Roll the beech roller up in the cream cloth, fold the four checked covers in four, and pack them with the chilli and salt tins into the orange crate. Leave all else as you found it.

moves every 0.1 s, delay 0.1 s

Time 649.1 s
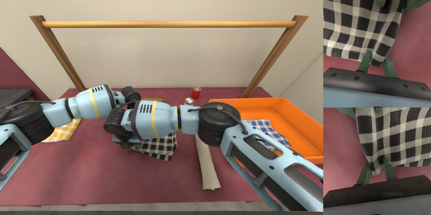C545 R466631310511599505599490489032e535564294 L468631338509599494401510509032e404563293 E500545

R507503500499500496500 L507502499499500495500
R506503500500500495492 L507502499499500495492
R506503500500500496500 L506502499499500495500
R505503500500500497492 L506501499499500496491
R505503500499500498492 L505501500499500498491
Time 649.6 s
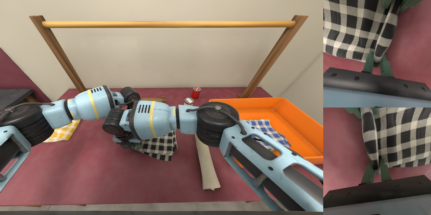C545 R468631310517599504598484489017e533564294 L470631337516599494402516510018e403565293 E500545

R503502500499500499494 L503501500500500499494
R502502500500500500494 L501500501500500499494
R501502500500500500495 L500500501500500500494
R501501499500500500495 L500500501500500500494
R501501499500500500495 L500500500500500500494
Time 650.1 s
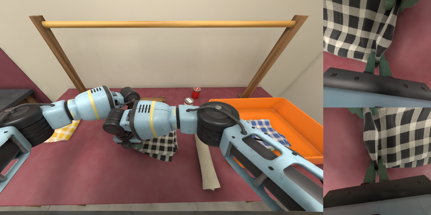C545 R469631310518598504598482489009e533564294 L472630337518598493402518510012e403565293 E500545

L499500500500500500494
hold
hold
hold
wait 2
R502496499 L501495501500500501500
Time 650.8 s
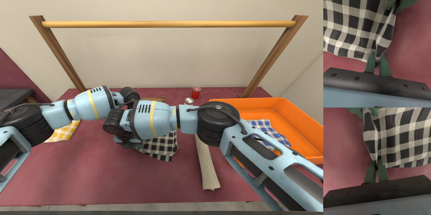C545 R469631310518598504598482489008e533564294 L471630337518598493402518510012e403565292 E500545

R503490499499500501500 L503488500
R504483499500500502500e510488505 L504481500500500502500
R505478499500500503500 L504478500500500503500
R505475499500499503500 L505476500501500503500
R505476498500499503500 L505477500500500503500
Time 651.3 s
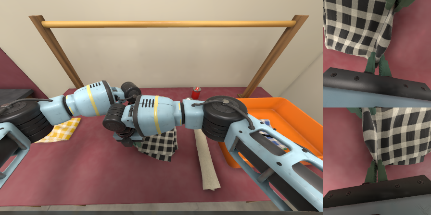C545 R470624309515599505598485489006e537560296 L473623337515599493402516510011e404561294 E500545

R504481499500500502500 L504481500500499503500
R502488499499500502500 L502487500
R501494499 L501494501
R500498500500500500500
L500500500
